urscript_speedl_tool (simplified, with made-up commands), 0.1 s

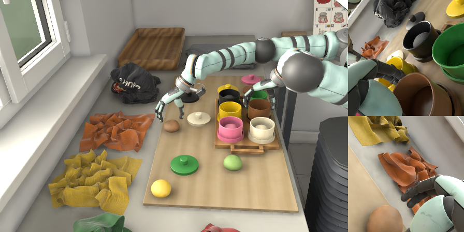R -41 627 992, 0 100 0, -99 0 -10, 56, tips 13 5 104, 20 73 106, 5 73 106. L 268 599 1002, 0 100 0, 95 0 -32, 72, tips 12 2 104, 20 -83 105, 5 -82 105. Base. Camera 690, -3 53 85, 100 5 0

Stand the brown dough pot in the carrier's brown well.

right: speedl(in_tool([-0.006, 0.002, 0.082, 0.00, 0.00, 0.00]), a=5)
right: rq_move(87)
right: set_thumb([-0.001, 0.034, 0.000])
right: set_index([-0.001, -0.009, 0.000])
right: set_middle([0.000, -0.024, 0.006])
left: speedl(in_tool([-0.007, -0.003, 0.048, 0.00, 0.00, 0.00]), a=5)
left: rq_move(30)
left: set_thumb([0.000, 0.040, 0.000])
left: set_index([0.000, -0.021, 0.000])
left: set_middle([0.000, -0.020, 0.001])
set_base([0.000, 0.000, 0.00])
